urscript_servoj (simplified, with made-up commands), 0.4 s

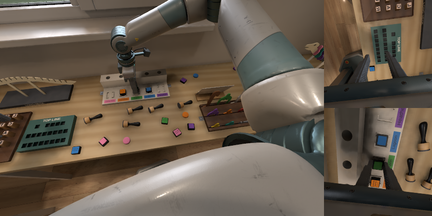R joints 101 19 -112 102 -84 70 2, 575 -44 43, 1 -1 -100, -98 21 -1, 32. L joints 112 75 -99 126 -78 96 -48, 442 401 186, 0 -1 -100, 98 -17 0, 50. Torso joints 597. Base. Camera 119 -22 547, 49 -19 -85, -35 -94 0
right: servoj([1.7569, 0.3308, -1.9595, 1.7740, -1.4672, 1.2195, 0.0322])
right: rq_move(191)
left: servoj([1.9578, 1.3010, -1.7279, 2.2035, -1.3598, 1.6786, -0.8389])
left: rq_move(155)
set_torso([0.597])
set_base([0.000, 0.000, 0.0000])

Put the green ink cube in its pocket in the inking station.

right: servoj([1.7482, 0.3314, -1.9649, 1.7776, -1.4787, 1.2127, 0.0383])
right: rq_move(201)
set_base([0.000, 0.000, -0.0001])
